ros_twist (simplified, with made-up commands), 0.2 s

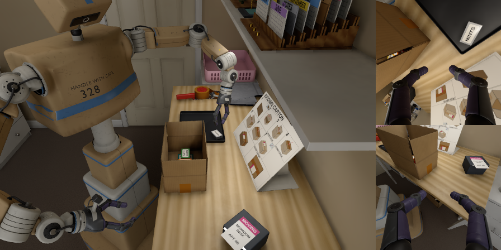R 415 -248 168, 30 81 -50, 94 -35 0, 50, tips 0 -33 146, 0 33 146. L 426 387 158, 5 -37 -93, 17 92 -36, 43, tips 0 31 146, 0 -29 147. Base. Camera 854 -513 872, -46 66 -60, 83 56 -2

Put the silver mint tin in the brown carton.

right_twist: {linear: {x: -0.003, y: 0.004, z: 0.002}, angular: {x: 0.00, y: 0.00, z: 0.00}}
right_gripper: {position: 0.049}
right_thumb: {thumb_x: 0.000, thumb_y: 0.000, thumb_z: 0.000}
right_index: {index_x: 0.000, index_y: 0.000, index_z: 0.000}
left_twist: {linear: {x: -0.117, y: 0.064, z: -0.120}, angular: {x: 0.19, y: -0.72, z: -0.29}}
left_gripper: {position: 0.055}
left_thumb: {thumb_x: 0.000, thumb_y: 0.005, thumb_z: 0.001}
left_index: {index_x: 0.000, index_y: 0.000, index_z: 0.000}
cmd_vel: {linear: {x: 0.000, y: 0.000}, angular: {z: 0.00}}
